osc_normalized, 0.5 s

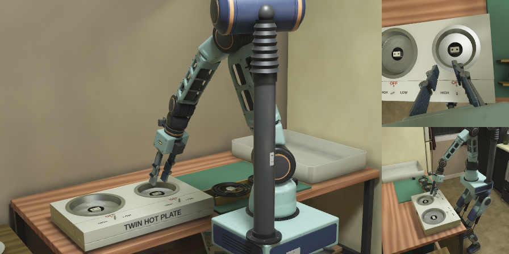R 475 92 140, 39 9 -92, 16 -99 -3, 39. Base. Camera -1010 1008 741, 79 -56 -24, -58 -81 -3

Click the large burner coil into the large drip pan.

[-0.139, -0.706, -0.061, -0.016, 0.023, -0.052, 0.43, 0.000, 0.000, 0.000]
